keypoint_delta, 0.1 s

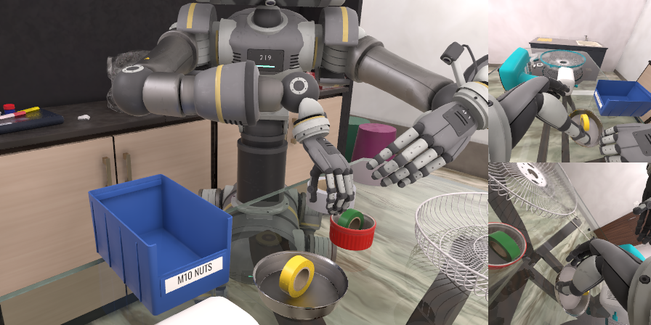R 152 309 660, -13 99 -8, 69 4 -73, 41, tips 13 13 104, 18 66 105, 3 66 105, -11 67 102, -23 68 92. L 201 181 539, -59 71 39, 55 0 84, 81, tips 13 9 104, 17 -87 105, 3 -88 106, -10 -88 102, -23 -84 88. Camera 432, 1 34 94, 100 -3 0

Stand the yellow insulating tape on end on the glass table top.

R477496455494501495501499489t500500500i500500500m500500500r500501500l500500500 L499500500501499500500500500t500500500i500500500m500500500r500501500l499498498
